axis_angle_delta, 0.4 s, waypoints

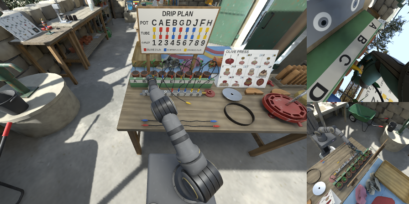R 748 172 951, 85 -48 -20, 49 87 -1, 1, tips 14 29 90, 16 48 92, 6 38 52. Base. Head 1 50. Camera 16 161 1491, 64 1 -77, 2 -100 0

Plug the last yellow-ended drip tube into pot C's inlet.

position: 0.0 0.0 -1.0; rotation: -0.53 0.85 -0.05 0.4; gripper: 0.0; thumb: 0.3 1.3 -0.7; index: 0.3 -1.4 -0.9; middle: 0.0 0.0 0.0
base: 0.0 0.0 0.0
